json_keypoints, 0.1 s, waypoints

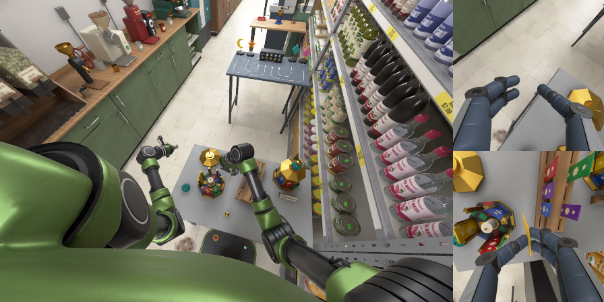R 445 94 255, 5 -11 -99, 2 -99 11, 0, tips 0 -7 143, 12 7 146, -12 7 146. L 511 512 211, 51 35 -79, 59 -81 2, 27, tips 0 23 146, 12 -22 147, -12 -21 147. Base. Camera 101 22 1006, 52 15 -84, 27 -96 0
{"right": {"points": [438.9, 107.5, 374.2, 445.2, 104.2, 254.0, 445.7, 84.3, 256.2], "thumb": [0.0, -6.8, 143.4], "index": [11.5, 6.8, 146.3], "middle": [-11.5, 7.0, 146.0]}, "left": {"points": [449.9, 470.3, 305.1, 524.9, 493.3, 211.3, 497.1, 531.5, 210.3], "thumb": [0.0, 22.7, 145.6], "index": [11.5, -22.0, 146.6], "middle": [-11.5, -21.4, 146.5]}, "base": [0.0, 0.0, 0.000]}

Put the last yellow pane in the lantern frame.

{"right": {"points": [434.8, 131.7, 374.8, 435.8, 122.6, 254.7, 436.7, 102.3, 258.0], "thumb": [0.0, 29.9, 114.5], "index": [11.5, -26.5, 123.7], "middle": [-11.5, -25.0, 124.3]}, "left": {"points": [450.6, 469.6, 305.9, 524.8, 492.6, 211.4, 496.8, 531.0, 210.7], "thumb": [0.0, 23.0, 145.7], "index": [11.5, -22.3, 146.7], "middle": [-11.5, -21.7, 146.6]}, "base": [-0.6, 0.4, 0.000]}
